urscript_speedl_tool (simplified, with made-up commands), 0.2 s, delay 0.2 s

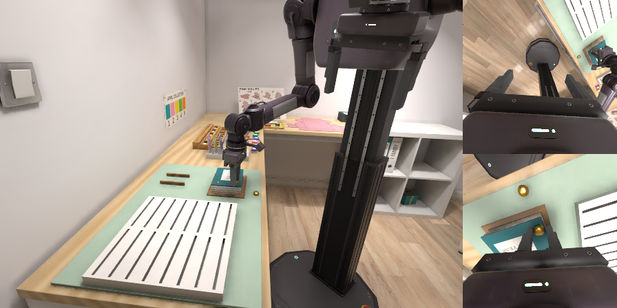R 23 399 762, 0 100 0, -35 -1 -94, 28. L 228 44 422, 6 98 17, -61 -10 78, 110. Base. Camera 465, 1 36 93, 100 -3 0

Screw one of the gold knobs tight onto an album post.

right: speedl(in_tool([0.002, 0.002, -0.001, 0.00, 0.01, -1.48]), a=5)
right: rq_move(190)
left: speedl(in_tool([0.000, 0.000, 0.000, 0.00, 0.00, 0.00]), a=5)
left: rq_move(0)
set_base([0.000, 0.000, 0.00])
